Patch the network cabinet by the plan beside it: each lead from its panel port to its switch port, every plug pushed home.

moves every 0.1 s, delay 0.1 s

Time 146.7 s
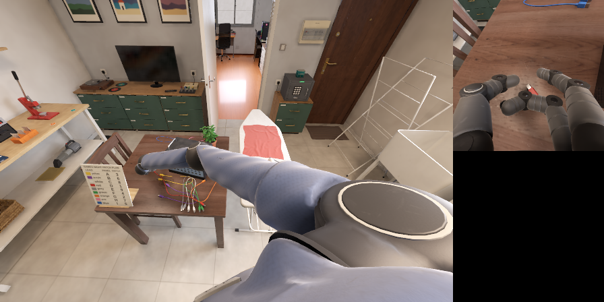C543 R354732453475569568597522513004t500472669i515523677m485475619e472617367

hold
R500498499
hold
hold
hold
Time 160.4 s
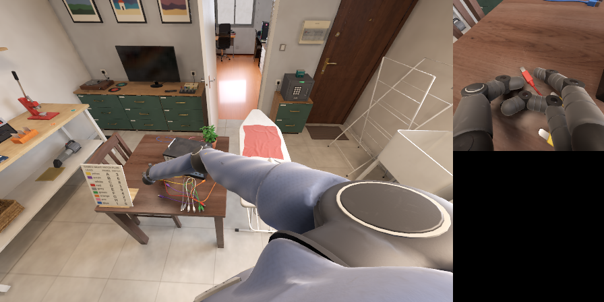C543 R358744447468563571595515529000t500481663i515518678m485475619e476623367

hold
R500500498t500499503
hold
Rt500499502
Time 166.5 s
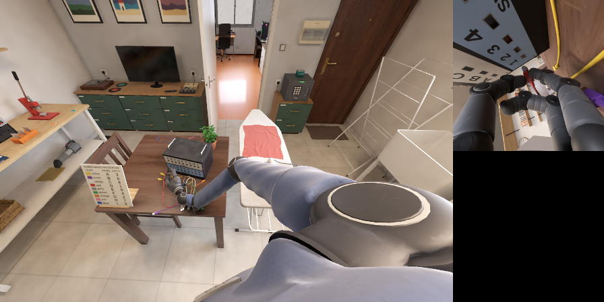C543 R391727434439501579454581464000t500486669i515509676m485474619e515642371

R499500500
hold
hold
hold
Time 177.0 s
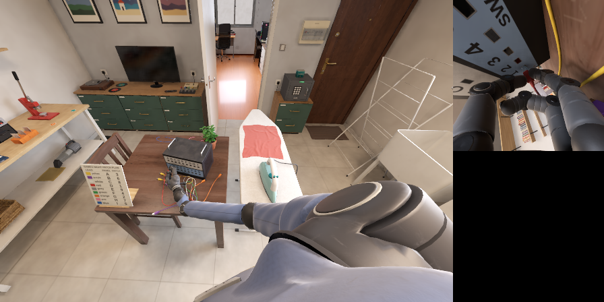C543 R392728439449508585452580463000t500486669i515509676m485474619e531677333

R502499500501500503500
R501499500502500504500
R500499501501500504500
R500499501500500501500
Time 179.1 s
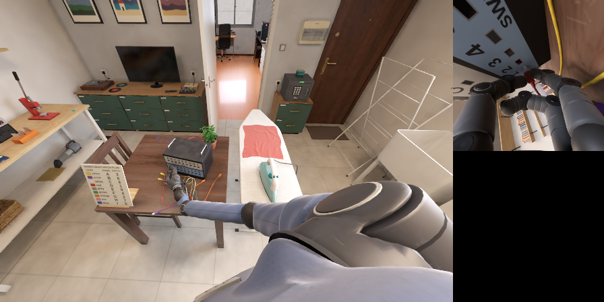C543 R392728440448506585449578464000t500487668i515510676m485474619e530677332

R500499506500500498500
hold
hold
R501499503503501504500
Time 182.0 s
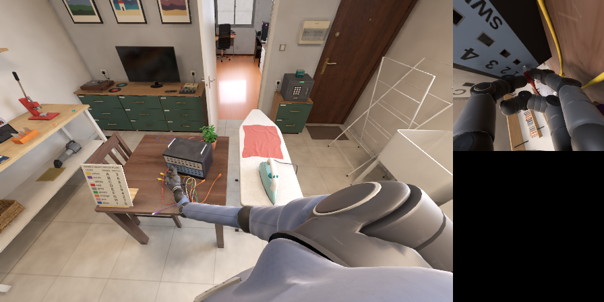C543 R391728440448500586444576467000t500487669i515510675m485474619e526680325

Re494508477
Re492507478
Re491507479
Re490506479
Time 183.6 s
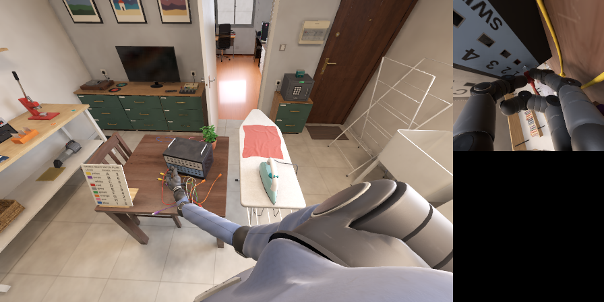C543 R392728440448500586444576467000t500487669i515510675m485474619e521686309

hold
R501500502500500499500
R501500502499500497500
R501500502500500499500
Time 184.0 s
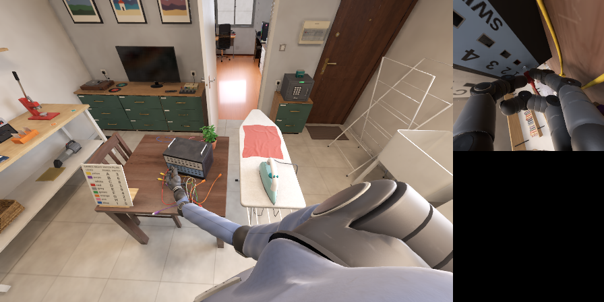C543 R392728441448500586445576467000t500487669i515510675m485474619e521686309

R501500503500500501500
hold
hold
hold
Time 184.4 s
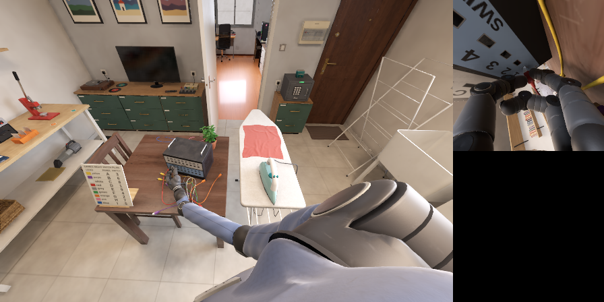C543 R392728441448500585445576467000t500487668i515510675m485474619e521686309

R500500500
R500500497
R499500496500500500500
R499499496
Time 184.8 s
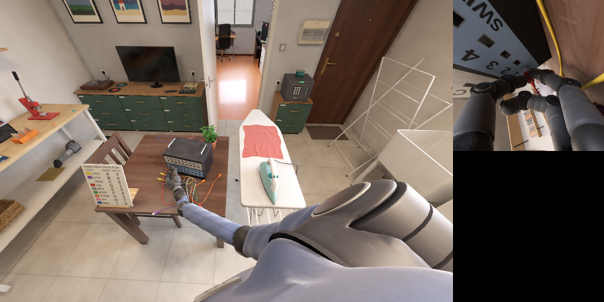C543 R392728440448500586444576467000t500486669i515510675m485474619e520686309

hold
hold
hold
hold
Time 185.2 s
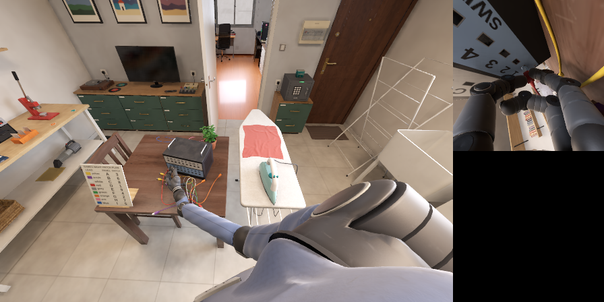C543 R392728439448500586444576467000t500486669i515509675m485474619e521686308

hold
R500498498500499499500
R501498497499497498500
R501498498
R500498499
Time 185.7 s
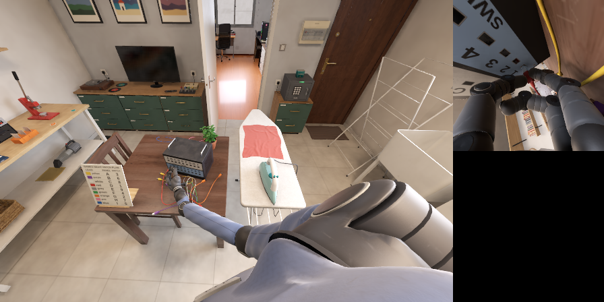C543 R392728439446502584447577464000t500486669i515509675m485474619e524686309

hold
R500498499
R501498499
R502499500
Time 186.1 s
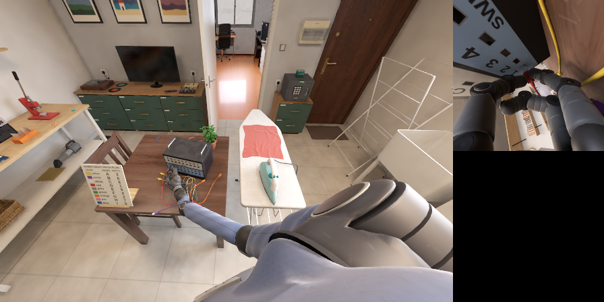C543 R392728439446502584447577464000t500486669i515509675m485474619e524686309

hold
R499499500
R498499500
R498498501
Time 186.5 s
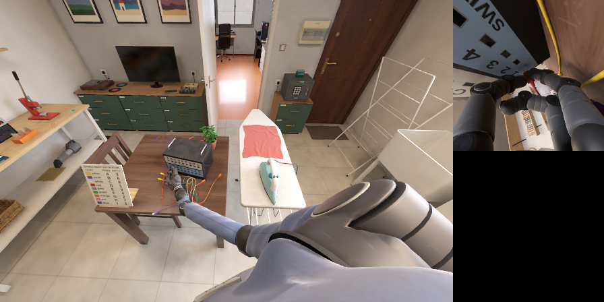C543 R392728439446502584447577464000t500486669i515509675m485474619e523686310

R500497500499500498500
R501497500499500497500
R502498500500500499500
R502500500501500502500
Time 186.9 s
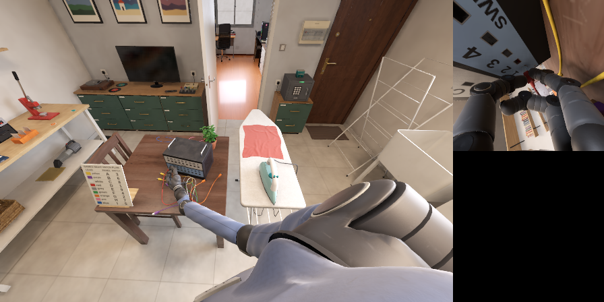C543 R392728440446503584448578464000t500486669i515509675m485474619e524686310

R501500500501500504500
R500500500501500504500
R500500501501500501500
R500499501500500498500
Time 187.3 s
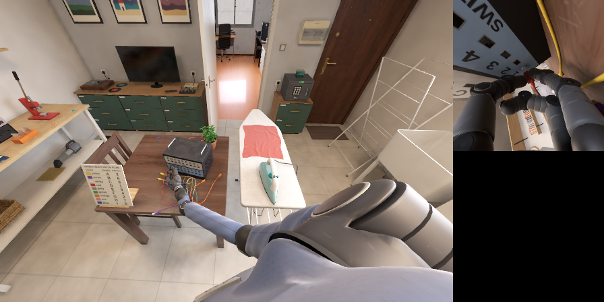C543 R392728440446500584445576465000t500486669i515509675m485474619e523686310

hold
hold
R501499501500500499500
hold
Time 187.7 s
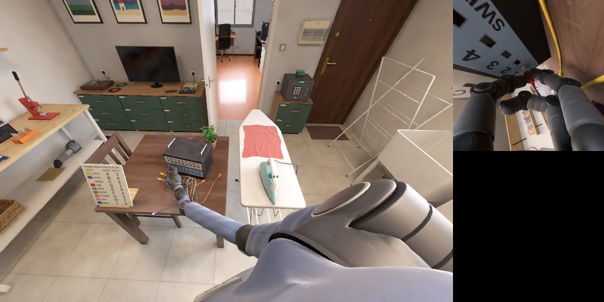C543 R392728440446501584447577464000t500486669i515509675m485474619e524686310

hold
R500499499
R499499497
hold
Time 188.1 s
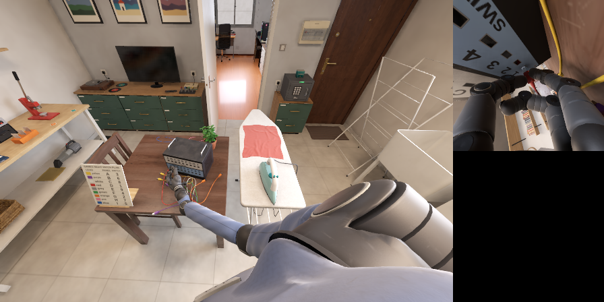C543 R392728440446501584447577464000t500486669i515509675m485474619e524686310

R499499497
R499499498499500499500
R499499499
R500499500500500501500
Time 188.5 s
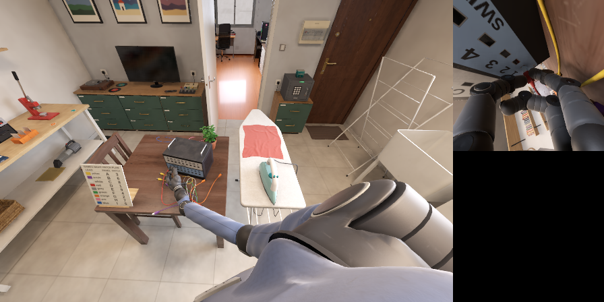C543 R392728439446503584448577464000t500486669i515509675m485474619e524686310

R501499499501501502500
R500498500500500499500
R499498501499500497500
R501498501500500500500
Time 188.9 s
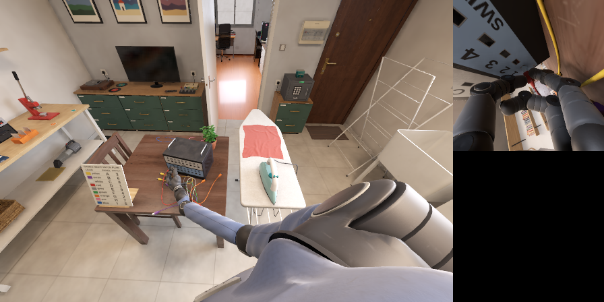C543 R392728440446503584448577464000t500486669i515509675m485474619e524686310

R501500500501500503500
R500500501500500501500
R499499501499500497500
R501499501500500498500
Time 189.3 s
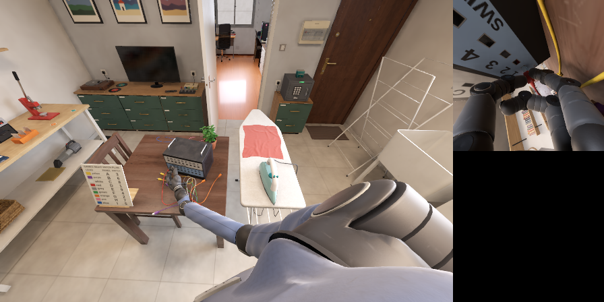C543 R392728440446503584448577464000t500486669i515509675m485474619e524686310

R502499501501500502500
R501499502
hold
hold
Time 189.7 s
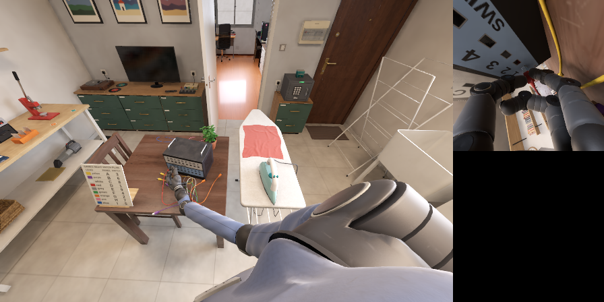C543 R392728440446501584447577464000t500486669i515509675m485474619e524686310

hold
hold
R500500499
R499500497
R498500496
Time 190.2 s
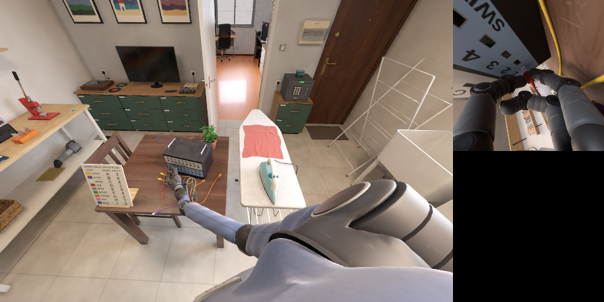C543 R392728440446501584446577465000t500486669i515509675m485474619e523686310

R499499495499500499500
R499498495
R499498496
R499499497
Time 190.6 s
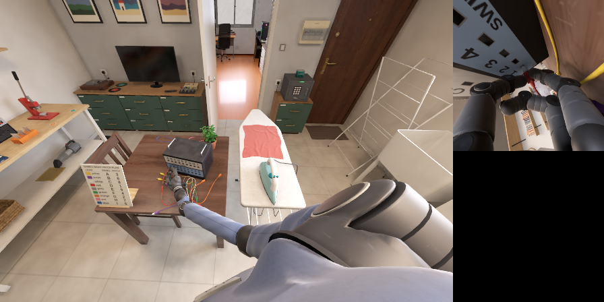C543 R392728438446502584447577464000t500486669i515509675m485474619e524686309

hold
hold
hold
R500498500500499499500
R501498500500498498500
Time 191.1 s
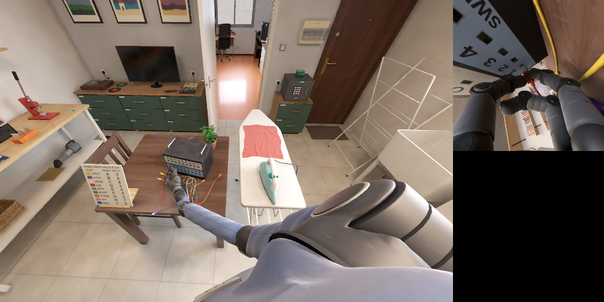C543 R392728438445503584448577463000t500486669i515509675m485474619e524686309

R501498501
R501499501
hold
R499499500
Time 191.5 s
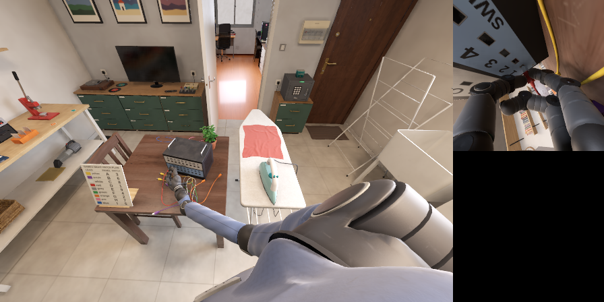C543 R392728439444503583449578463000t500486669i515509675m485474619e525686310

hold
R501498499
R502498499
R502498500
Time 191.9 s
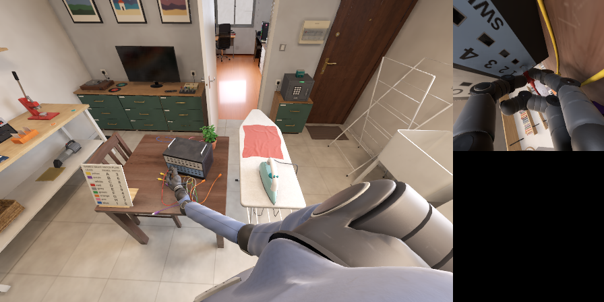C543 R392728439444503583449578463000t500486669i515509675m485474619e526686310

R500498500
hold
R499498501
R499498501500500499500
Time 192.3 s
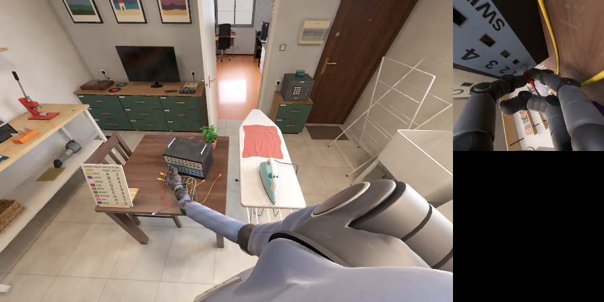C543 R392728439444503583449578463000t500486669i515509675m485474619e526686311

R499499501499500498500
R501499501499500497500
R502498501500500499500
R502498501501500502500
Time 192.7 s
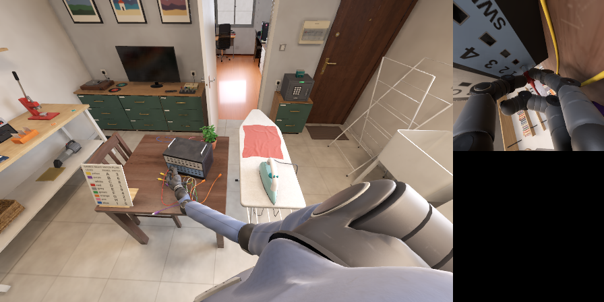C543 R392729439444506583451578462000t500486669i515509675m485474619e527686311

R501498501502501504500
R500498502502501504500
R500498502501500501500
R500498502500500498500
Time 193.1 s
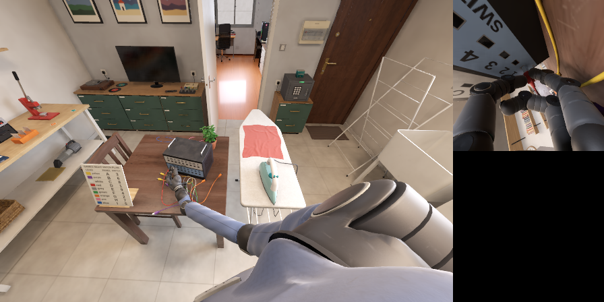C543 R392729439444502583448577463000t500486669i515509675m485474619e525686311

R501498502499500498500
Re497499500
hold
R500498502
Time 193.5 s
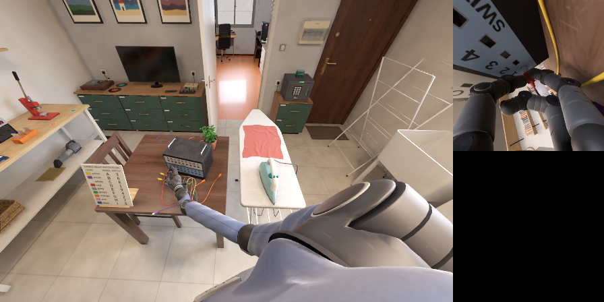C543 R392729440444504583449577462000t500486669i515509675m485474619e525686310

hold
hold
R500498500
R500498498
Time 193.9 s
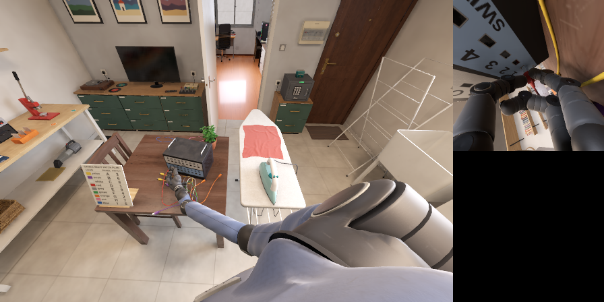C543 R392729439444504583449577462000t500486669i515509675m485474619e525686310

R500497496
R500497496
R500497497
hold
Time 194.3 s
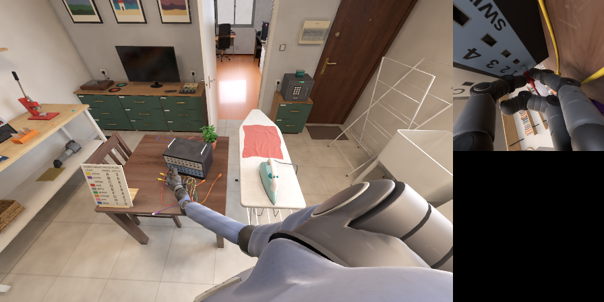C543 R392728438444504583449577462000t500486669i515509675m485474619e526686309

R499498500
hold
hold
R501499499
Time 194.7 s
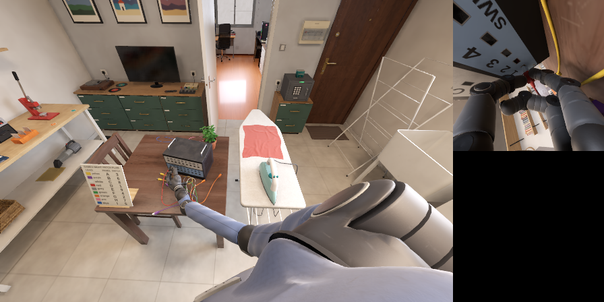C543 R392728439444504583449577462000t500486669i515509675m485474619e526686310

hold
R502498499
R500497500
hold
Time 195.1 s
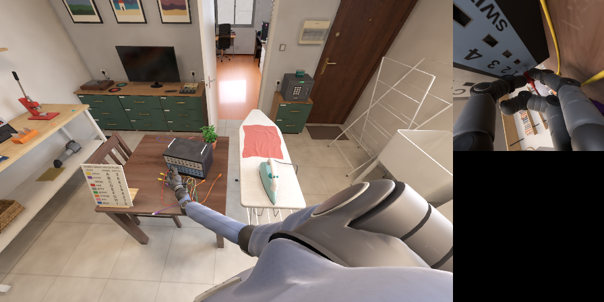C543 R393728439444504583449578462000t500486669i515509675m485474619e526686310

R498498500
R499499500
R500499500500500498500
R501499499500500497500
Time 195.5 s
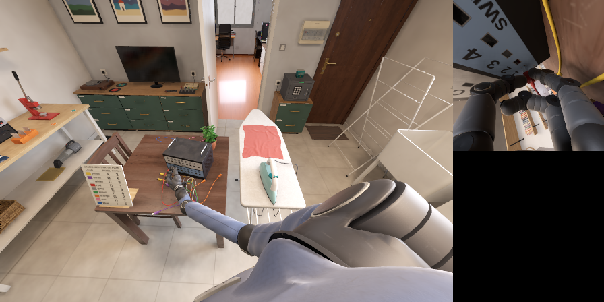C543 R392728439444504583450578462000t500486669i515509675m485474619e526686310

R502499499500500499500
R502499500500500502500
R501499500501501504500
R501499500502501505500
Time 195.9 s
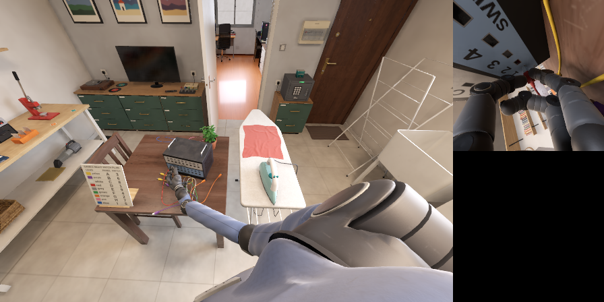C543 R392728440444503583449577463000t500486669i515509675m485474619e526686310

R500499500501500501500
R501498501499500497500
hold
hold
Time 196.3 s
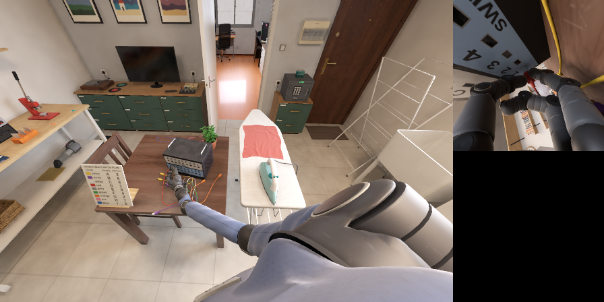C543 R392728440444504583449577462000t500486669i515509675m485474619e526686310

hold
R500498497500500498500
R498498493500499496500
R495497486500498493500
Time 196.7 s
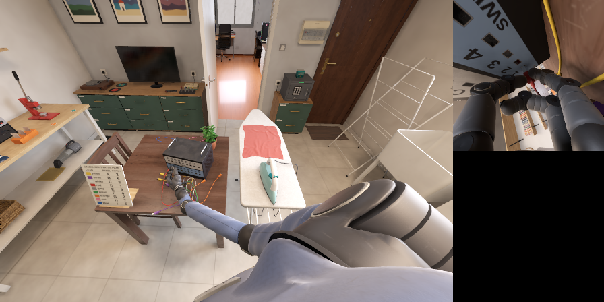C543 R392728439444505583451579462000t500486669i515509675m485474619e527686310

R491496480500497489500
R489494480499494484500
R488494484498490480500
R490494490497487477500
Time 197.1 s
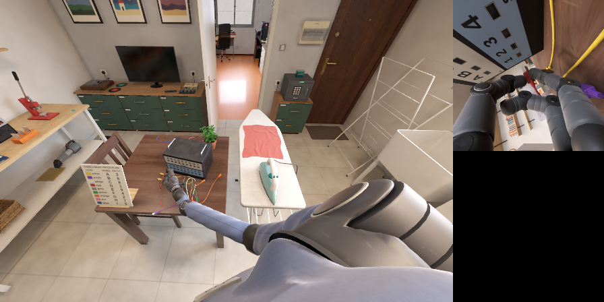C543 R388727431440519578473586458000t500486669i515509675m485474619e534686313

R493495494497486476500
R497497497498490484500e514491524
hold
R499498498499498499500
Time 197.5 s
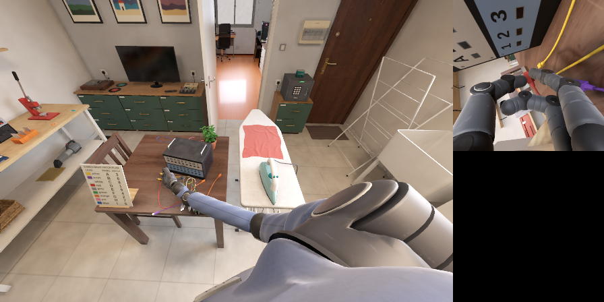C543 R386727429436535569498589454000t500486669i515509675m485474619e540683322

hold
hold
R500499499
hold
R500499499
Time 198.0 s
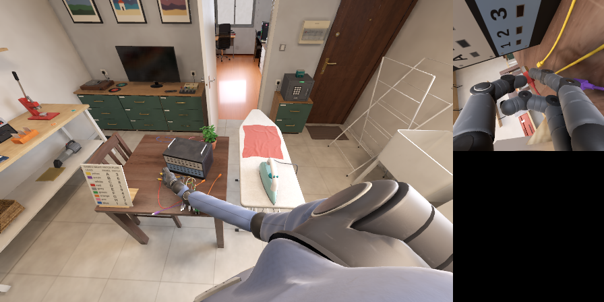C543 R386727429436535568499588453000t500486669i515509675m485474619e540683322

hold
R500499499
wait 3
R499498499e500497507
Re505492519
Re509487528
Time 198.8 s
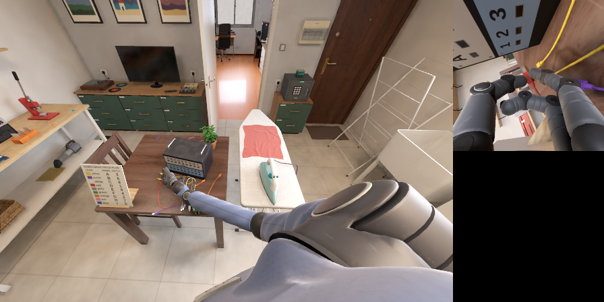C543 R386727429436535568499588453000t500486669i515509675m485474619e541681326

Re509484532
Re507483531
Re506482531
Re504482530
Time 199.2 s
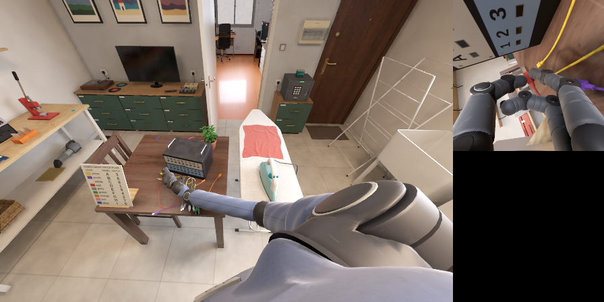C543 R386727429436535568499588453000t500486669i515509675m485474619e545675338

Re503481530
R499498499e501480530
R499497500e500480528
Re499486519
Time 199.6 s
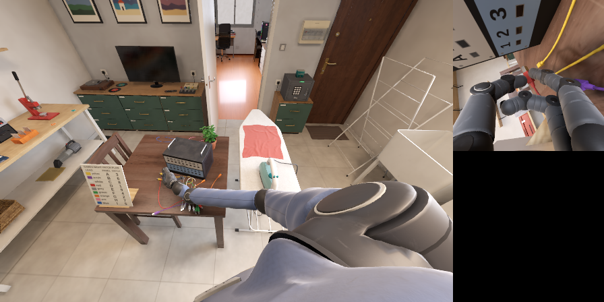C543 R386727429436535568499588453000t500486669i515509675m485474619e546667350

R500498499
hold
hold
hold
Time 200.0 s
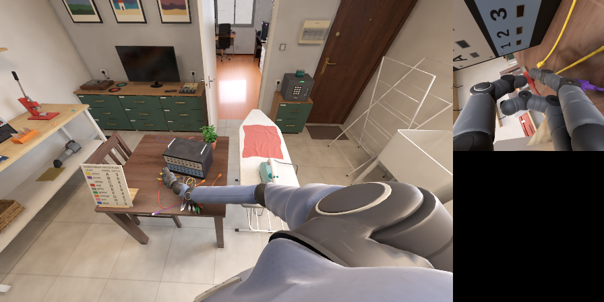C543 R386727429436535568499588453000t500486669i515509675m485474619e546665352

hold
Re498495507
Re497488516
Re497483521
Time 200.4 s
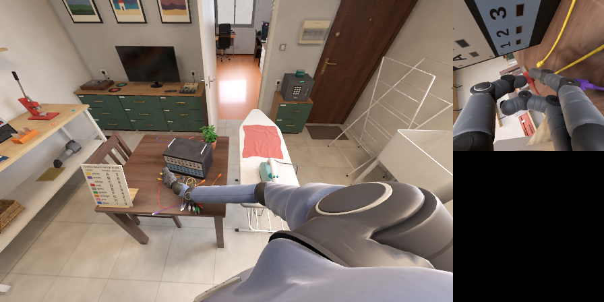C543 R386727429436535568499588453000t500486669i515509675m485474619e546663355

Re496481523
Re494480523
R499497499e493479522
Re492480520
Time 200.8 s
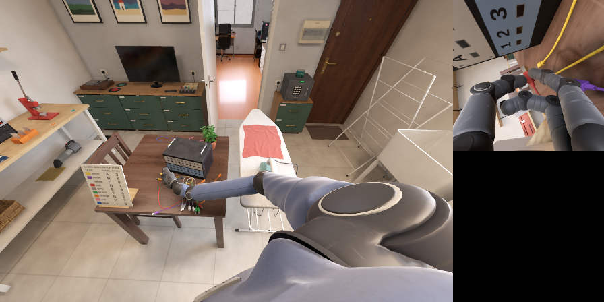C543 R386727429436535568499588453000t500486669i515509675m485474619e544655364

Re492480520
Re491480519
Re491481517
hold
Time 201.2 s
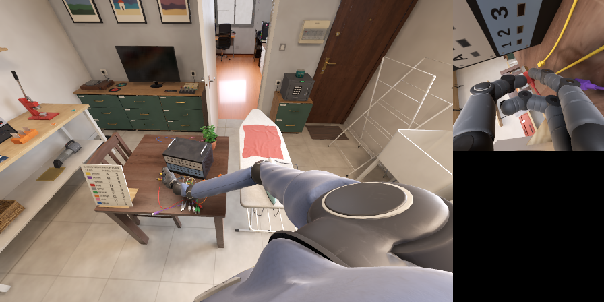C543 R386727429436535568499588453000t500486669i515509675m485474619e541646372

hold
hold
hold
hold
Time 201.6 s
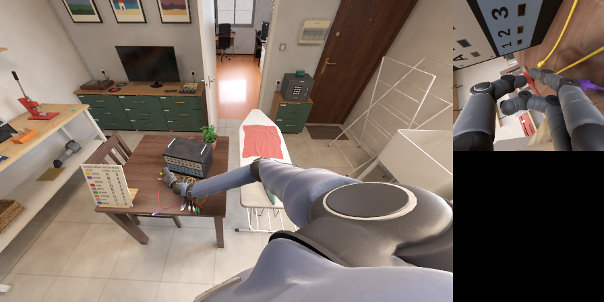C543 R386727429436536568499588453000t500486669i515509675m485474619e541645372

R498498499500499497500
R497498498500497494500
R495497498500493488500
R494497497500489482500
